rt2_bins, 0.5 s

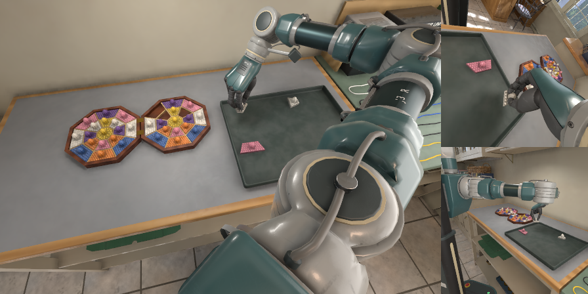R 372 -433 883, 1 -3 -100, 4 100 -3, 7, tips 14 35 124, 25 55 126, 6 58 125, -10 43 56, -22 42 51. Base. Head -46 57. Camera 100 -56 1342, 37 -39 -84, -72 -69 0

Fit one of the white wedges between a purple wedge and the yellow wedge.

0 195 179 127 98 109 75 255 128 128 128 128 128 128 128 128 128 128 128 128 128 128 128 128 128 128 128 128
